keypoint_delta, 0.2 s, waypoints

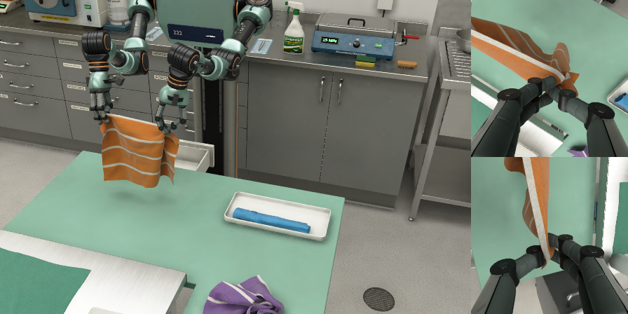R -406 763 1377, 6 93 -37, -26 -35 -90, 0, tips 0 -4 145, 12 1 146, -12 4 148. L -202 762 1320, -26 96 -3, 95 26 14, 0, tips 0 7 143, 12 0 146, -12 -2 145. Base. Camera 1884, 1 55 84, 100 -1 0

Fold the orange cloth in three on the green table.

R500501498500500501501500501t500525485i500482489m500477487 L501501498499500500499500500t500479488i500519489m500516491 B456465499
